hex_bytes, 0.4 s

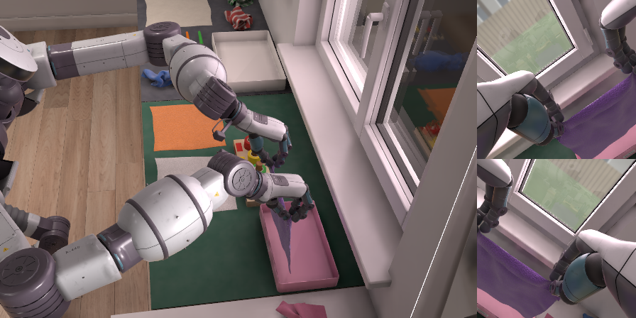R 166 1009 872, 20 98 5, 94 -20 26, 0, tips 22 51 152, 29 70 154, 6 69 153. L 135 1008 1055, 20 98 1, -98 20 -5, 0, tips 22 -50 152, 30 -70 154, 6 -67 154. Base. Camera 1287, 3 69 72, 100 -4 0

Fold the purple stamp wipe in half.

8017F97F5800800800FFF80080080080080080080080080080F80D7F7800800800FFB800800800800800800800800800800800800
